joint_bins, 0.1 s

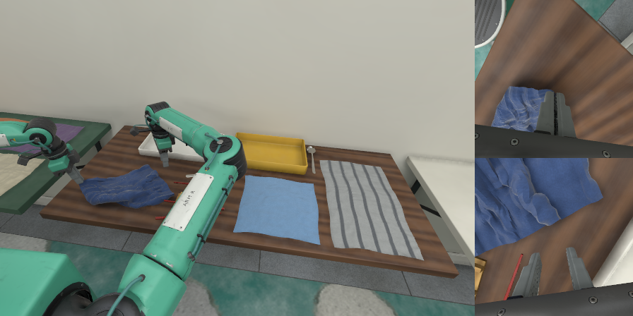R joints 102 21 -103 72 -73 85 -72, 697 -99 71, -4 4 -100, 86 51 -1, 34. L joints 107 45 -104 111 -79 74 -3, 554 165 72, 7 -16 -98, 92 40 -1, 2. Torso joints 471. Base. Camera -41 -431 698, 78 4 -62, 8 -100 4

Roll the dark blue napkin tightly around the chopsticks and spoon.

125 120 130 120 129 129 120 79 128 128 128 128 128 128 128 0 128 128 128 128
